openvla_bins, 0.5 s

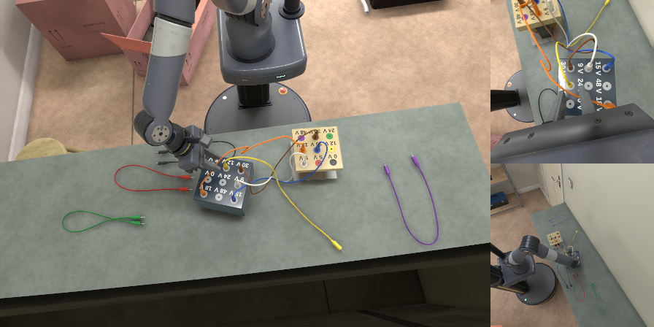R -83 -4 882, 54 35 76, 5 90 -44, 26. Base. Camera 968, -8 -36 -93

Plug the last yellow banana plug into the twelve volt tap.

151 132 83 77 46 105 61 128 128 128
